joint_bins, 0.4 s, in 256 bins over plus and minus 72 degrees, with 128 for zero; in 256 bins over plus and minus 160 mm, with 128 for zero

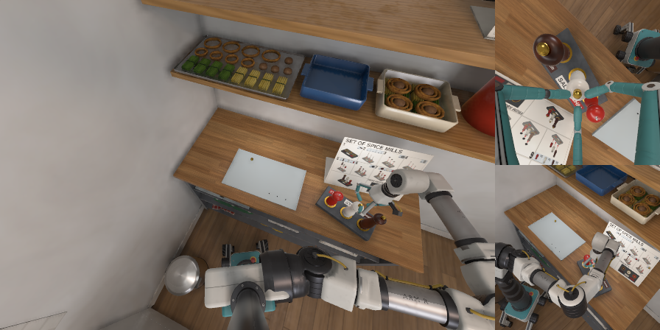R joints 52 122 -59 109 -73 80 99, 256 -568 168, 0 0 -100, 30 95 0, 28, tips 0 -20 165, 18 10 165, -18 11 165. Torso joints 362. Base. Camera 65 -18 1009, 48 -4 -87, -10 -100 -1

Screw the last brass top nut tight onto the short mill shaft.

128 128 129 128 129 129 127 48 128 127 129 129 129 129 127 128 129 128 128 128 128
